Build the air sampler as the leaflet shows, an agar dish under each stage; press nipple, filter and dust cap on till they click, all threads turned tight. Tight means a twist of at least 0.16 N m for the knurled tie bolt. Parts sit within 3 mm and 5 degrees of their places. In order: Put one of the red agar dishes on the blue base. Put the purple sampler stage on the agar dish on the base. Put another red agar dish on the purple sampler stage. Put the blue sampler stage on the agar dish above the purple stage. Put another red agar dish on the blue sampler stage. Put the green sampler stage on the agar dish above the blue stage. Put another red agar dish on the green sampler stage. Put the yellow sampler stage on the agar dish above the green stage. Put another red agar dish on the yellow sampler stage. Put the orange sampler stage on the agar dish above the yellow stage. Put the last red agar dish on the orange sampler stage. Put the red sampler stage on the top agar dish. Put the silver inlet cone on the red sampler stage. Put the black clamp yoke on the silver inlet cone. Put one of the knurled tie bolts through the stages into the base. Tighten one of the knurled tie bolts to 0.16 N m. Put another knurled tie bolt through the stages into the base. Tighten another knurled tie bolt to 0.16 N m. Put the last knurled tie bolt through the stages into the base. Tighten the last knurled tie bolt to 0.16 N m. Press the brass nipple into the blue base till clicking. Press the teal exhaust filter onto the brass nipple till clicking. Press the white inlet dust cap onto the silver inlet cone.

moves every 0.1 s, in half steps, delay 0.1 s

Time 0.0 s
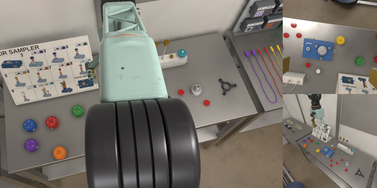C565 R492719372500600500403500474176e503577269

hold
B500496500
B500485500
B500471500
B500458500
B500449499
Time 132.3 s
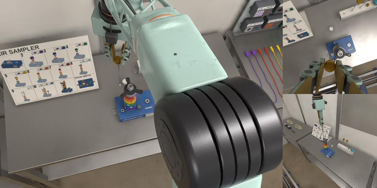C565 R491701377500600502599500490026e527574271

R517494458496466499500
R509508480496484499500
hold
R502504500
R502498500
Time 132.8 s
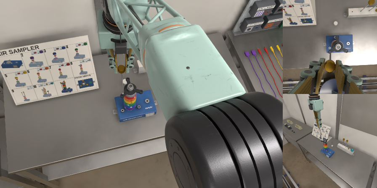C565 R493701371500600500600500507026e528572267

hold
hold
R496502499
R493506497
R496512499
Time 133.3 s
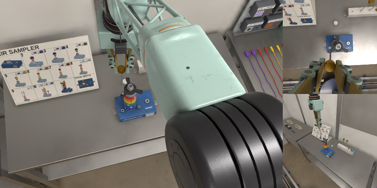C565 R493702370500600500600500506026e528572267

R498514500
R500514500
R500514500
R500514500
R500514500
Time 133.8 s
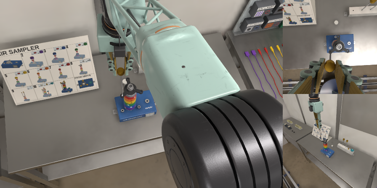C565 R492706370500600500600500506026e527573268

hold
hold
hold
R500512500
R500528500
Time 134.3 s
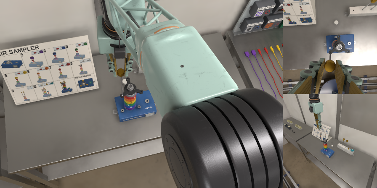C565 R492708370500600500600500506026e527573269

R500552500
R502570500
R502582502
R502584502500500502500
R502582500
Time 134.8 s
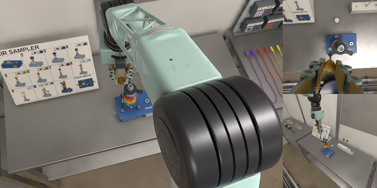C565 R493727370500600499600500506026e525579277

R502582500
R502578500502500502500
R502568502
R502546500500500502500
R500528500
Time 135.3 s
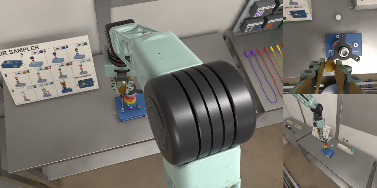C565 R493746371499600500600501506026e523585285

R500512500
hold
hold
hold
hold
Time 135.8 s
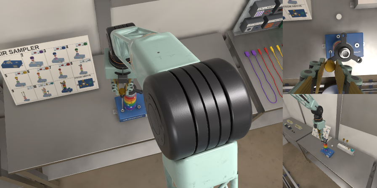C565 R493748371499600500600501506026e522586286

R500504500
R500510498
R500514498
R500514500
R500512500
R500512500
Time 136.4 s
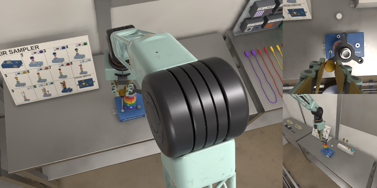C565 R493751371499600500600501506026e522587288

hold
hold
R500502500500524500500
R500502500500548500500
R500502500500564500500
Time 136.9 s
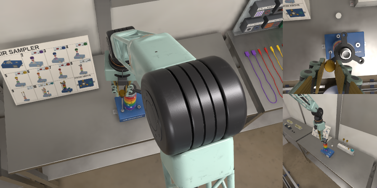C565 R493751371499600500600501494026e522587288

R500502500500574498500
R500502500500578498500
R500502500500580498500
R500502500500582498500
R500502500500582500500
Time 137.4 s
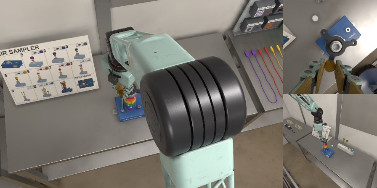C565 R493752370500600501572501431026e521587288

R500502500498582500500
R500502500498582500500
R500502500500582500500
R502502500500582500500
R502502500500580500500
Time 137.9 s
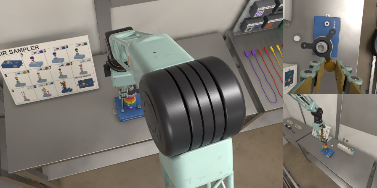C565 R493752370500600500504500400026e521587288

R500502500500582500500
R500502498500582500500
R500502498500582500500
R500502498500582500500
R502502498500580500500
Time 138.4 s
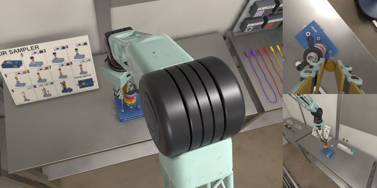C565 R493752370500600500433500425026e521587288

R500502498500580500500
R500502498500582500500
R500502498500582500500
R500502498500582500500
R500502498500582502500
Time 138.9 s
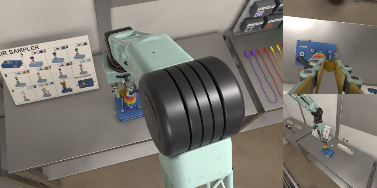C565 R493752370500600500400500492026e521587288

R500502498500582502500
R500502498500580500500
R500502498498580502500
R500502498498582502500
R500502500500582500500
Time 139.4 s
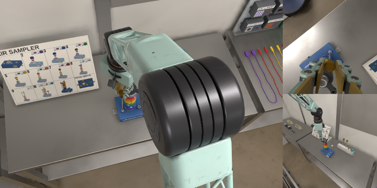C565 R493752371500600500423500563026e521587288

R498502498500582500500
R498502500500582500500
R500502500500582502500
R500502500500580502500
R500502500500582502500
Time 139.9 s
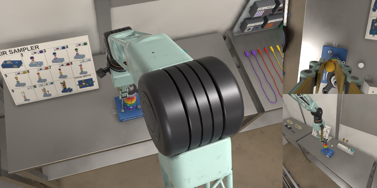C565 R493752370500600500489500599026e521587288

R498502500500582500500
R498502500500582500500
R500502500500582502500
R500502500500580502500
R500502500500572500500
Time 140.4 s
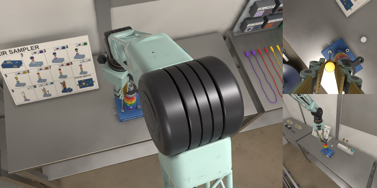C565 R493752371500600500561500579026e521587288

R498502500500560500500
R500502500500536500500
hold
hold
R500500500500500500500
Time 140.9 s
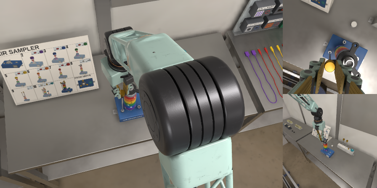C565 R493752371500600500585500552026e521587288

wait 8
R500500500500500500510
R500500500500500500509
hold
hold
hold
hold
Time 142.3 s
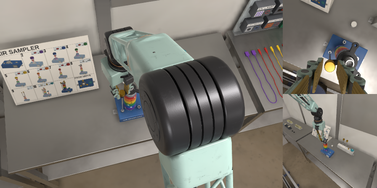C565 R493752371500600500585500552035e521587288

R500500500500488500500
R500502500500464500500
R500502498500442500500
R498502498500428500500
R500500500500422500500
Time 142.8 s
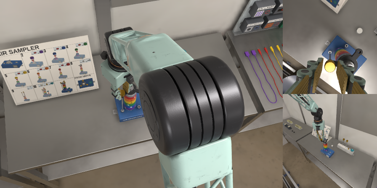C565 R493752370500600500560500580035e521587288

R500500500500420500500
R500500500500420500500
R500500500500420500500
R500500500500418500500
R500500500500418500500
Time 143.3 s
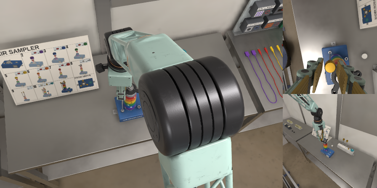C565 R493752370500600500488500599035e521587288

R500500500500420500500
R500500500500420500500
R500500500500420500500
R500498500500420500500
R500500500500420500500
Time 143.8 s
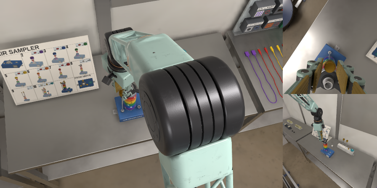C565 R493752370500600500423500564035e521587288

R500500500500420500500
R500500500500420500500
R500500500500420500500
R500500500500420500500
R500500500500418498500
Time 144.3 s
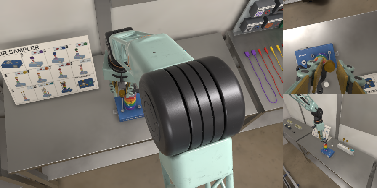C565 R493752370499600500400499493035e521587288

R500500500500418498500
R500500500500420500500
R500500500500420500500
R500500500500420500500
R500500500500420500500
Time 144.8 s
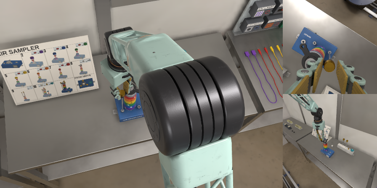C565 R493752370500600500433500426035e521587288

R502500502500420500500
R500500500500420500500
R498500500500420500500
R500500500500420500500
R502498500500420500500
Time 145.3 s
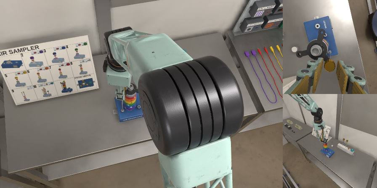C565 R493752370500600500502500400035e521587288

R500500500500420500500
R500500500500420500500
R500500500500426500500
R500500500500436500500
R500500500500454500477
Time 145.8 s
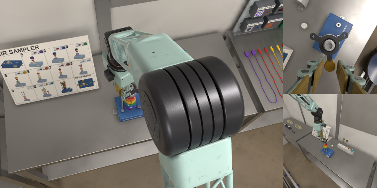C565 R493752370500600500566500425035e521587288

hold
R500500500500496500500
hold
hold
hold
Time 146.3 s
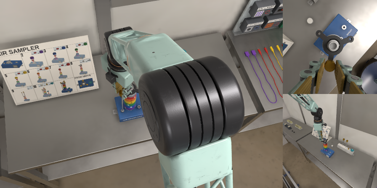C565 R493752370500600500573500431026e521587288

R500500500500512500500
R500500500500534500500
R500500500500556500500
R500500500500572500500
R500500500500578500500
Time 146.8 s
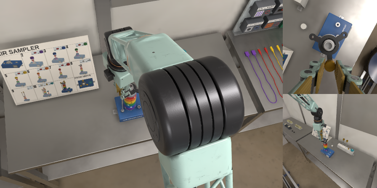C565 R493752370500600500542500409026e521587288

R500500500500580500500
R500500500500582500500
R500500500500582500500
R500500498500580500500
R500500498500580500500
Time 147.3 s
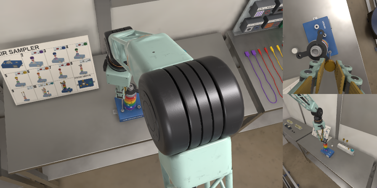C565 R493752371500600500468500405026e521587288

R500500498500580500500
R500500498500580500500
R500500498500580500500
R500500498500582500500
R500500498500580500500
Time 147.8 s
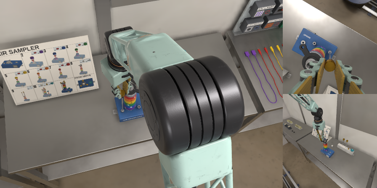C565 R493752371500600500412500453026e521587288

R500500498500580500500
R500500498500580500500
R500500498500580500500
R500500498500580500500
R500500498500582500500
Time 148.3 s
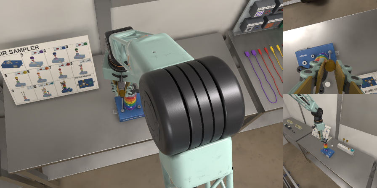C565 R493752371500600500404500526026e521587288

R498500498500582500500
R498500498500580500500
R498500498500580500500
R498500498500580500500
R498500498500580500500
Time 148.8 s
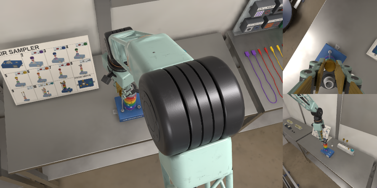C565 R493752371501600500448500586026e521587288

R498500498500580502500
R498500498500580502500
R498500498500580502500
R498500498500582500500
R498498498500582502500
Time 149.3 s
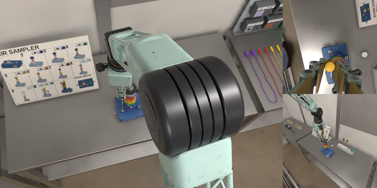C565 R493752370501600500522500598026e521587288

R498498500500580502500
R498498500500580502500
R498498500500574500500
R498498500500564500500
R498498500500546500500
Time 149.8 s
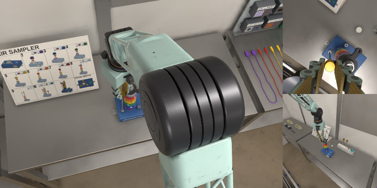C565 R493752370500600500580500560026e521587288

R498498500500520500500
hold
R498498500500500500500
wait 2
R498498500500500500510
R498498500500500500509
hold
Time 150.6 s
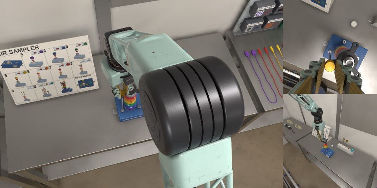C565 R493752370500600500586500552027e521587288

R500500500500498500500
R500502500500486500500
R500500500500464500500
R500500500500444500500
R502500500500428500500
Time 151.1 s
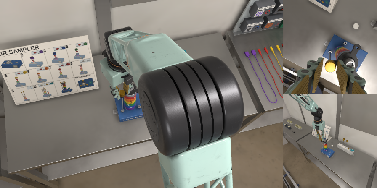C565 R493752370500600500575500566035e521587288

R500500500500420500500
R500500500500420500500
R500500500500420500500
R500500500500420500500
R500500500500420500500
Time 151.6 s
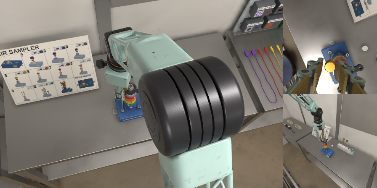C565 R493752370500600500511500599035e521587288

R500500500500420500500
R500500500500420500500
R500500500500420500500
R500500500500420500500
R500500500500418500500
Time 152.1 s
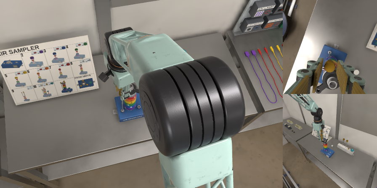C565 R493752370500600501439499579035e521587288

R500500500500420500500
R500500500500420500500
R500500500500420498500
R500500500500420498500
R500500500500420500500
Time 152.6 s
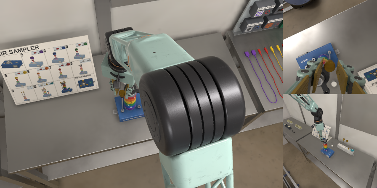C565 R493752370500600500401500516035e521587288

R500500500500418500500
R500500500500418500500
R500500500500420500500
R500502500500420500500
R500502500500420500500
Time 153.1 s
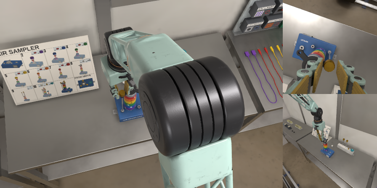C565 R493752370500600500418500443035e521587288

R500500500500420500500
R500500500500420500500
R500500500500420500500
R500500500500420500500
R500500500500420500500
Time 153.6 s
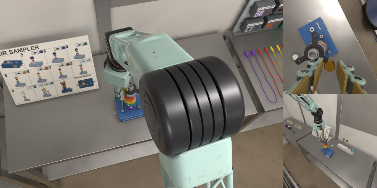C565 R493752370500600500479500402035e521587288

R500500500500420500500
R500500500500420500500
R500500500500420500500
R500500500500424500500
R500500500500434500500
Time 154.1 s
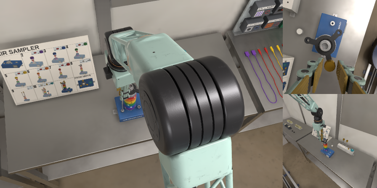C565 R493752370500600500552500414035e521587288

R500500500500456500477
R500500500500480500500
hold
hold
hold
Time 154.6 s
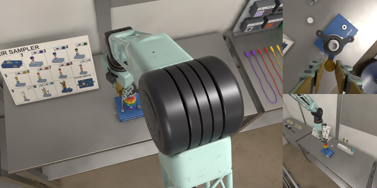C565 R493752370500600500573500432026e521588288

hold
R500500500500514500500
R500500500500536500500
R500500500500556500500
R500500500500570500500
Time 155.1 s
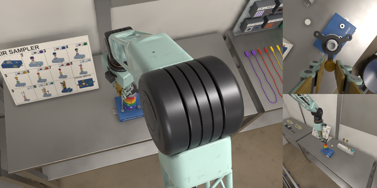C565 R493752370500600500560500420026e521588288

R500500500500578500500
R500500500500580500500
R500500500500580500500
R500500500500582500500
R500500500500582500500
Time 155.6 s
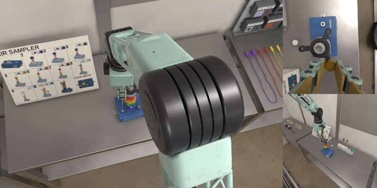C565 R493752371500600500491500400026e521588288

R500500498500580500500
R500500498500580500500
R500500498500580500500
R500500498500580500500
R500500498500580500500
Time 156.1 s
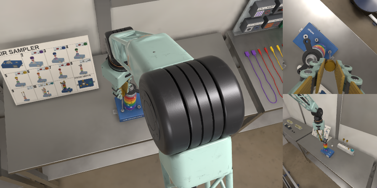C565 R493752371500600500424500434026e521587288

R500500498500580500500
R500500498500580500500
R500500498500580500500
R500500498500580500500
R500500498498580500500
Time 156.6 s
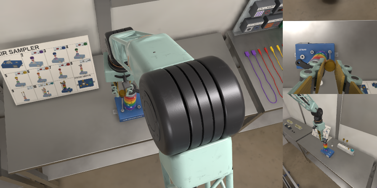C565 R493752371500600501400500504026e521587288

R500500498498582500500
R498498498500582500500
R497498496500580500500
R498498498500580500500
R498498498498580502500
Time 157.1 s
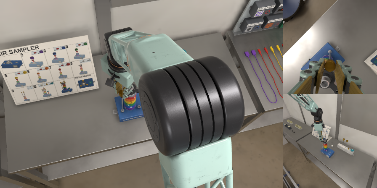C565 R493752371501600501431500572026e521587288

R498498498498580502500
R498498498498580502500
R498498498500582500500
R498498498500580500500
R498498498500580502500
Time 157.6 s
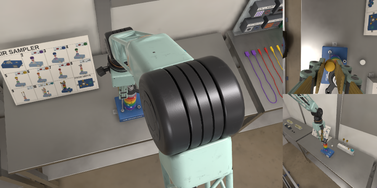C565 R493752370501600500499500600026e521587288

R498498498500580502500
R498498500500582502500
R498498500500582500500
R498498500500574500500
R496498501500564500500
